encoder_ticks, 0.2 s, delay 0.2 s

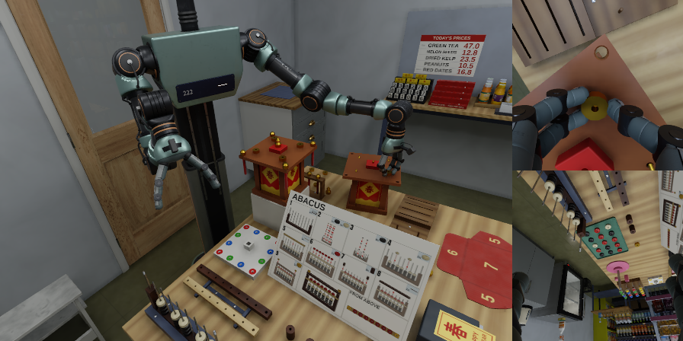R joints 19 0 127 0 -111 -90, 542 -238 398, 56 0 -83, 0 100 0, 126, tips 0 -75 146, 12 74 147, -12 74 147. L joints 41 29 48 21 -92 68, 576 505 198, 0 0 -100, -5 -100 0, 15, tips 0 16 145, 12 -16 146, -12 -16 146. Torso joints 935. Base. Camera 1142 -350 795, -76 39 -52, 50 86 -8
2261,2053,3490,2052,786,1027,126,0,-75,146,12,74,147,-12,74,147,2514,2374,2590,2290,1000,2825,15,0,16,145,12,-16,146,-12,-16,146,935,0,0,2048

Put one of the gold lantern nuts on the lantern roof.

2260,2054,3491,2053,786,1028,126,0,-75,146,12,74,147,-12,74,147,2507,2378,2598,2297,999,2212,0,0,6,141,12,-6,142,-12,-7,143,935,0,0,2048
